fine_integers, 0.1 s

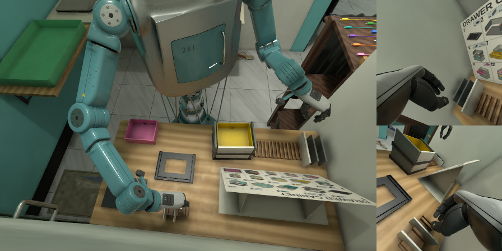R 508 -282 109, 0 -1 -100, 40 92 -1, 10, tips 15 35 123, 21 58 125, 4 60 125. L 458 309 214, 17 19 -97, -77 -58 -25, 16, tips 15 -31 124, 21 -62 125, 4 -62 125. Base. Camera 635 -239 878, -46 14 -88, 40 91 -6
50797,-28203,10943,6443,30739,-169,955,1550,3459,12336,2099,5815,12451,389,6015,12459,45766,30940,21377,-25948,12855,-955,1629,1529,-3102,12440,2107,-6222,12540,424,-6240,12539,0,0,0

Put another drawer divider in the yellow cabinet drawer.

51209,-29278,8943,7783,30449,22,1313,1555,3298,12434,2104,6000,12500,390,6125,12486,45764,30947,21371,-25948,12853,-950,1636,1537,-3078,12440,2104,-6223,12473,425,-6257,12547,3,1,-2
